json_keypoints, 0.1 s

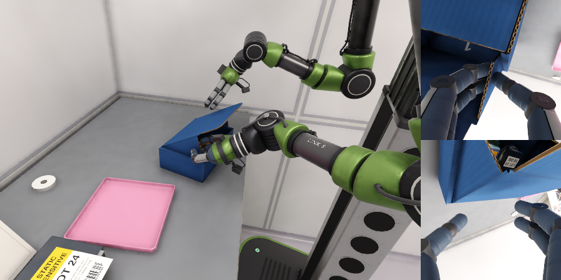R 427 -57 163, 35 58 -74, -47 79 39, 59, tips 0 -39 145, 12 38 146, -12 37 147. L 370 144 106, 82 -31 -48, 21 95 -24, 0, tips 0 8 145, 12 -6 146, -12 -8 147. Base. Camera 108 674 512, 33 -78 -53, -91 -42 6
{"right": {"points": [384.4, -126.6, 251.2, 445.2, -88.7, 147.2, 408.2, -26.1, 178.4], "thumb": [0.0, -38.8, 145.2], "index": [11.5, 37.5, 146.5], "middle": [-11.5, 37.5, 146.6]}, "left": {"points": [271.0, 181.1, 163.4, 371.8, 153.9, 103.6, 367.7, 135.0, 108.5], "thumb": [0.0, 8.5, 144.5], "index": [11.5, -6.3, 146.4], "middle": [-11.5, -7.5, 146.7]}, "base": [0.0, 0.0, 0.000]}

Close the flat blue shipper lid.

{"right": {"points": [419.0, -62.7, 250.9, 460.9, -15.3, 141.3, 416.2, 40.1, 177.2], "thumb": [0.0, -38.2, 145.1], "index": [11.5, 37.9, 146.5], "middle": [-11.5, 37.1, 146.6]}, "left": {"points": [271.8, 181.2, 162.8, 372.6, 153.9, 102.8, 368.4, 135.0, 107.7], "thumb": [0.0, 1.4, 141.5], "index": [11.5, 1.7, 142.4], "middle": [-11.5, 3.2, 141.8]}}
